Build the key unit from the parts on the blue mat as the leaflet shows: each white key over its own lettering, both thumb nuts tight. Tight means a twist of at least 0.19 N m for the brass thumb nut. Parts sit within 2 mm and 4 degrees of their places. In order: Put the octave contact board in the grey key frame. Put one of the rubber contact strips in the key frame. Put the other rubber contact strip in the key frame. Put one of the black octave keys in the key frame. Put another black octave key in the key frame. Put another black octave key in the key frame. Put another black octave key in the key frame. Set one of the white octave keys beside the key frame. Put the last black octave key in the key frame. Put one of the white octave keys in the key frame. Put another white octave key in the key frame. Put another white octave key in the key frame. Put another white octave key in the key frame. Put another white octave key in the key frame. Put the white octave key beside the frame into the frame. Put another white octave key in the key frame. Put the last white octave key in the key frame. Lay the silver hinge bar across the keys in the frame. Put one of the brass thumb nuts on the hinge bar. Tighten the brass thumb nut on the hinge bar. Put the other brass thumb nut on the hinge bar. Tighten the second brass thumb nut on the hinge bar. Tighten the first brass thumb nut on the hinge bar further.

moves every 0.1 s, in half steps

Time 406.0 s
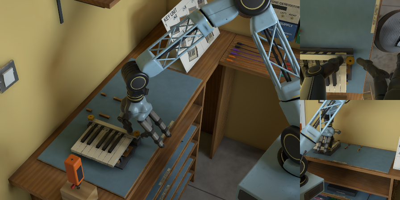C542 R487783523500600500589500454035t500470676i530624657m500528678r470624657e582653547

hold
hold
R500500500500502500500t500503500m500496500
R498500499t500505500m500494500
R498500499500504500500
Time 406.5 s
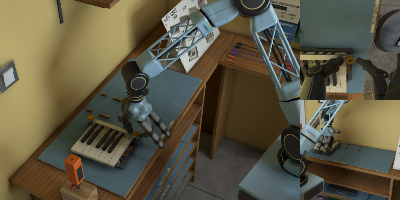C542 R487783523500600500588500453032t500471676i530624657m500527678r470624657e582653547

R499500502500508500500t500505500m500494500
R499498502500512500500t500505500m500495500
R499498502500516500500t500505500m500499499
R499500502500528500500t500501499i500499501m500494497r500499501
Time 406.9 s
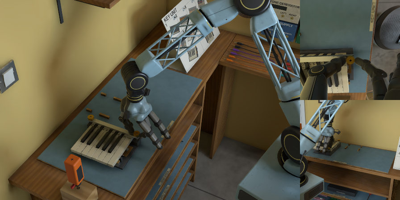C542 R486783523500600500585500447023t500477676i530624657m500523679r470624657e582652546

R500500500500544500500t500503498i500495505m500489496r500494505
R500500500500566500500t500505498i500493506m500485495r500493506
R500498500500584500500t500505498i500493506m500487496r500492506
R500498503500596500500t500506498i500492506r500492506
